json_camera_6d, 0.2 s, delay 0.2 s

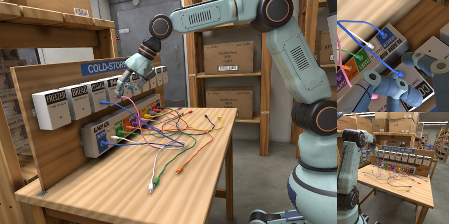R -152 -57 754, -51 84 20, -86 -48 -17, 33, tips 0 28 103, 19 12 146, -20 11 146. Base. Camera 371, -8 -96 -26
{"arm": {"position": [-0.152, -0.057, 0.754], "rotation": [0.047, 0.263, -0.964, -0.859, -0.482, -0.173], "gripper": 0.033, "thumb": [0.000, 0.028, 0.103], "index": [0.019, 0.012, 0.146], "middle": [-0.020, 0.011, 0.146]}, "base": [0.000, 0.000, 0.000]}

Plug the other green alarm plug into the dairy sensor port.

{"arm": {"position": [-0.116, -0.022, 0.722], "rotation": [0.331, 0.218, -0.918, -0.812, -0.429, -0.395], "gripper": 0.033, "thumb": [0.000, 0.028, 0.103], "index": [0.019, 0.011, 0.146], "middle": [-0.020, 0.011, 0.146]}, "base": [0.000, 0.000, 0.000]}
